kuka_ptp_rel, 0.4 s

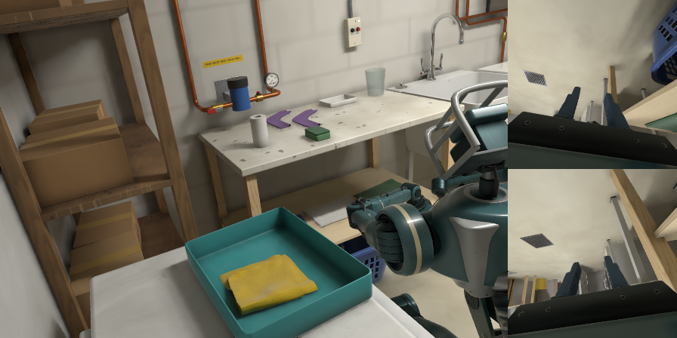R joints 86 30 -114 70 55 -87 -56, 590 -345 483, 21 -67 -71, 96 29 0, 44. L joints 73 -1 -88 62 79 -55 -11, 531 -153 484, 16 -47 -87, 95 31 1, 44. Torso joints 14. Base. Camera -763 634 1390, 92 -8 -38, -15 -98 -14

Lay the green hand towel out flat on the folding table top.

R: PTP_REL {A1 -0.06, A2 -0.23, A3 -0.24, A4 -0.05, A5 -0.29, A6 -0.25, A7 0.22}
L: PTP_REL {A1 -0.03, A2 0.02, A3 0.02, A4 -0.04, A5 0.05, A6 0.03, A7 -0.07}
SET_base({forward 26.6, left 1.9, turn_left 0.19})
